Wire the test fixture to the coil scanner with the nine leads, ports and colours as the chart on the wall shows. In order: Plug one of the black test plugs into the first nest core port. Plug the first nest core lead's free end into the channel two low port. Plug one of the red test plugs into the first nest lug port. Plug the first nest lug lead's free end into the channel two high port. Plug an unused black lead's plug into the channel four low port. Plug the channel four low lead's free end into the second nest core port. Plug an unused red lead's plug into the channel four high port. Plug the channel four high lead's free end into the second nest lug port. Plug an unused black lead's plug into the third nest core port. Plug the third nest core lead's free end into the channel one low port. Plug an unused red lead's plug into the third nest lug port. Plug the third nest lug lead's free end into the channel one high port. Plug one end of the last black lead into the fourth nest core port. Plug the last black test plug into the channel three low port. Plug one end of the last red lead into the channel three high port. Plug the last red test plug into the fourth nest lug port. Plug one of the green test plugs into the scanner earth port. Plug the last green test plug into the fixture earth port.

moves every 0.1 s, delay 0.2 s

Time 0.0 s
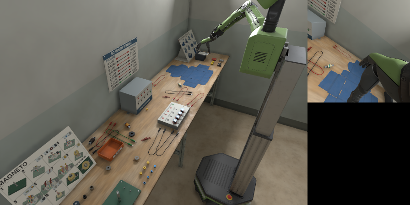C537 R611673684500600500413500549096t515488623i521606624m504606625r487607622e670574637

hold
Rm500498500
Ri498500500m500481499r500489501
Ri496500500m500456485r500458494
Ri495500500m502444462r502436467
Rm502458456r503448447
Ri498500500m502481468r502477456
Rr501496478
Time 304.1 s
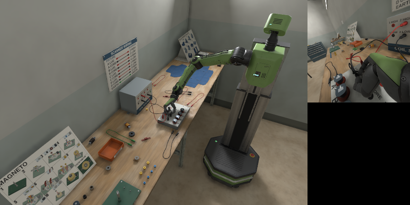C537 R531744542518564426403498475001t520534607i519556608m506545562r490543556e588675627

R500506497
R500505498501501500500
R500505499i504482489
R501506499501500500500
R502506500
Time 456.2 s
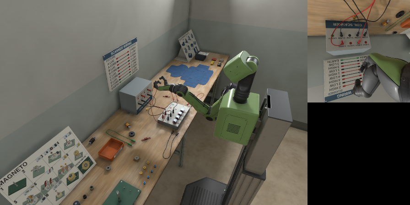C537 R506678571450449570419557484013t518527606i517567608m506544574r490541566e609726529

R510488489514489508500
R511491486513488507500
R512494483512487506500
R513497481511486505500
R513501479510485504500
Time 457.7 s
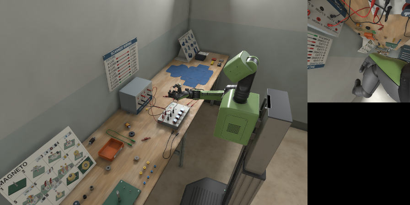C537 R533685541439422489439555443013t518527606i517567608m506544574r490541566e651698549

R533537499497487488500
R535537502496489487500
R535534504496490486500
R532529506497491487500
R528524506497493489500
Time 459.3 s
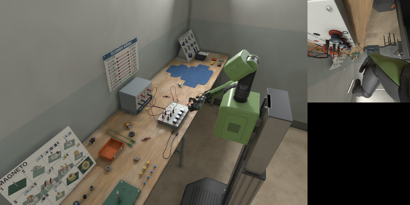C537 R563712542420447471488561422013t518527606i517567608m506544574r490541566e658674555

R500471500e498477502
R501474500e499477501
R501475500e500478500
R501476499e500478500
R501476499e500478500
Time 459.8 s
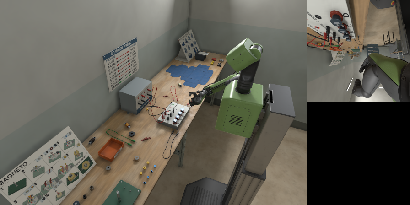C537 R563699542421447471488561421013t518527606i517567608m506544574r490541566e658661556

R502476499e500478500
R502479500e500478500
R501484500e501480499
hold
R500498499
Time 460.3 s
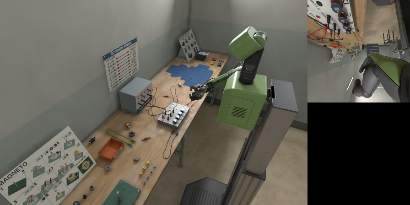C537 R563687542420447471488561422013t518527606i517567608m506544574r490541566e658649555

hold
hold
hold
hold
B500500503
B500500509
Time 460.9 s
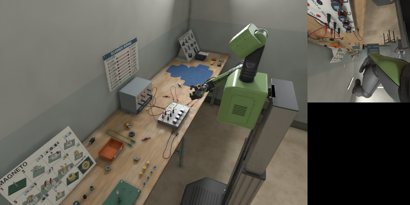C537 R563687541420447471488561422013t518527606i517567608m506544574r490541566e659649555

B500500517
B500500524
B500500531
B500500538
B500500544
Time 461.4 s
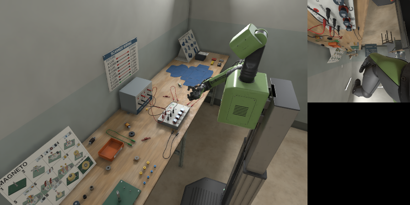C537 R556687537422447466493561421013t518527606i517567608m506544574r490541566e650649558

B500500550
R499499499 B500500556
B500500562
B500500566
B500500570
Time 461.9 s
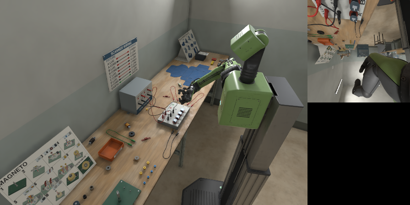C537 R537687523431447451509561421013t518527606i517567608m506544574r490541566e626649562

B500500574
B500500578
B500500580
B500500582
B500500583
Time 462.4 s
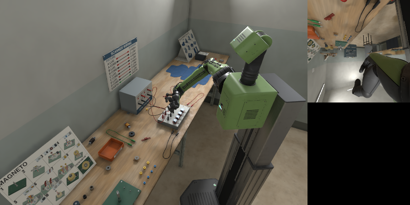C537 R517687498447447433531561427013t518527606i517567608m506544574r490541566e591649560

B500500584
B500500584
B500500583
B500500581
B500500579
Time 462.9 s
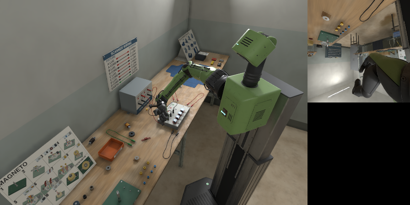C537 R504687463471447420552561441013t518527606i517567608m506544574r490541566e554649546

B500500576
B500500573
B500500569
B500500564
B500500560
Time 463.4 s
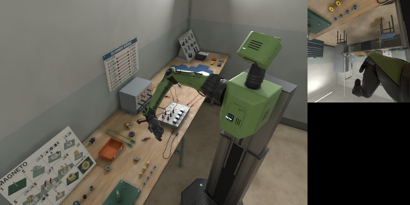C537 R501687430495447415567561458013t518527606i517567608m506544574r490541566e527649524

B500500554
B500500548
B500500542
B500500536
R500500501 B500500529
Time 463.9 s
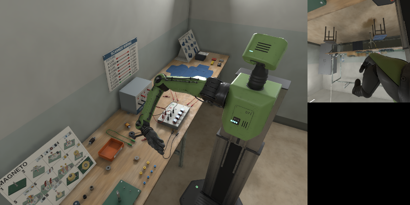C537 R505687408511447416574561472013t518527606i517567608m506544574r490541566e512649504

B500500521
B500500514
R500500501
B498500501
B492500499
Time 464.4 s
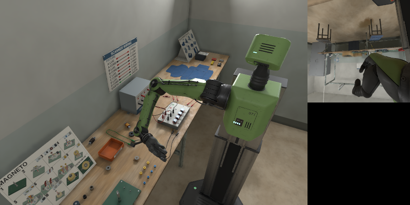C537 R508687400518447417576561477013t518527606i517567608m506544574r490541566e507649497

B485500500
B477500500
B470500499
B464500499
B458500500
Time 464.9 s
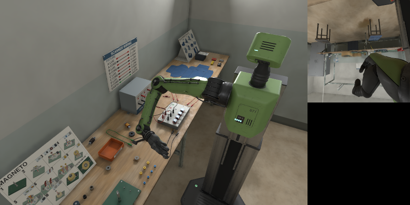C537 R512687408517447417576561477013t518527606i517567608m506544574r490541566e512649505

B452500500
B447500500
B442500499
B438500499
B435500500
